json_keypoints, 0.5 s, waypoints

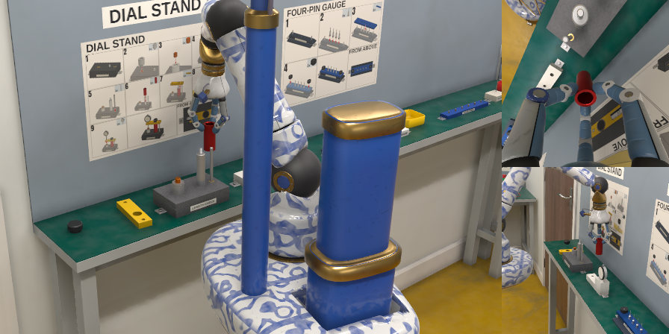R 534 -13 164, 7 3 -100, 93 36 8, 26, tips 0 -21 146, 18 10 146, -18 11 146. Base. Camera -1149 717 895, 81 -41 -42, -44 -90 2
{"arm": {"points": [525.4, -16.9, 283.3, 512.7, -21.7, 161.9, 555.1, -5.2, 165.4], "thumb": [0.0, -20.9, 145.7], "index": [18.0, 10.3, 145.9], "middle": [-17.9, 10.7, 145.5]}, "base": [0.0, 0.0, 0.000]}

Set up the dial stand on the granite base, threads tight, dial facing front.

{"arm": {"points": [459.2, 30.8, 350.6, 453.4, 26.5, 229.8, 477.3, 46.4, 232.0], "thumb": [0.0, -9.9, 140.7], "index": [2.9, 1.5, 137.9], "middle": [-4.0, 2.9, 138.3]}}
